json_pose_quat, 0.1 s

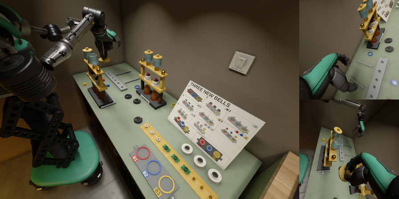R 399 -215 1167, 0 -1 -100, 51 86 -1, 7, tips 15 33 124, 23 55 125, 6 56 125, -10 43 56, -22 42 51. L 619 179 1083, 0 0 -100, -82 58 0, 68, tips 15 -5 124, 24 -88 126, 6 -88 125, -10 -40 66, -21 -39 59. Base. Camera 173 -912 1443, 48 61 -62, 80 -59 4
{"right": {"position": [0.399, -0.215, 1.167], "rotation": [0.001, 0.264, 0.964, -0.005], "gripper": 0.007, "thumb": [0.015, 0.033, 0.124], "index": [0.023, 0.055, 0.125], "middle": [0.006, 0.056, 0.125], "ring": [-0.010, 0.043, 0.056], "little": [-0.022, 0.042, 0.051]}, "left": {"position": [0.619, 0.179, 1.083], "rotation": [0.000, -0.460, 0.888, -0.001], "gripper": 0.068, "thumb": [0.015, -0.005, 0.124], "index": [0.024, -0.088, 0.126], "middle": [0.006, -0.088, 0.125], "ring": [-0.010, -0.040, 0.066], "little": [-0.021, -0.039, 0.059]}, "base": [0.000, 0.000, 0.000]}

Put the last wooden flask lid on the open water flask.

{"right": {"position": [0.400, -0.161, 1.178], "rotation": [0.002, 0.260, 0.966, -0.003], "gripper": 0.000, "thumb": [0.016, 0.043, 0.121], "index": [0.022, 0.050, 0.123], "middle": [0.005, 0.051, 0.122], "little": [-0.021, 0.041, 0.051]}}
